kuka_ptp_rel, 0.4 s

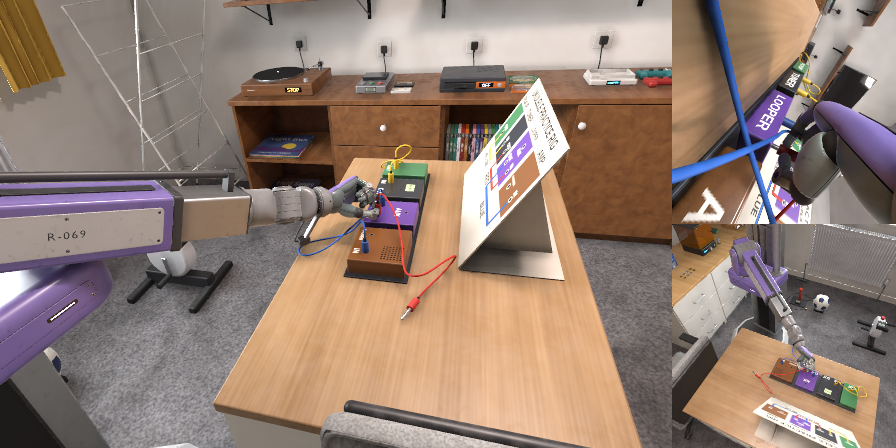R joints -66 70 109 65 14 -140, 424 661 59, 92 25 -31, -26 97 0, 0, tips 15 36 104, 19 57 103, 7 32 70, -8 29 64, -17 31 56. Torso joints 660. Base. Camera 718 -96 550, -40 74 -54, 90 43 -9

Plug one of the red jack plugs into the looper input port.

PTP_REL {A1 0.02, A2 -0.56, A3 2.6, A4 -2.01, A5 0.24, A6 2.06}
SET_thumb({thumb_x 0.9, thumb_y 5.4, thumb_z -4.2})
SET_index({index_x 1.3, index_y -4.8, index_z -4.1})
